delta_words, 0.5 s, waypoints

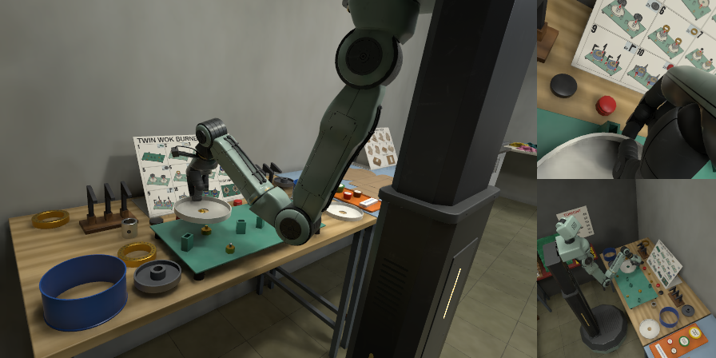R -201 393 925, 4 99 -13, -39 13 91, 0, tips 22 47 127, 25 63 130, 8 54 76, -13 51 68. Base. Camera 503, 3 30 95, 99 -10 0

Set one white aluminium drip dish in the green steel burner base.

R right 24 down 9 away 12 cw 2 tipright 1t504521487i505479484m500499501r500499500 B500500500
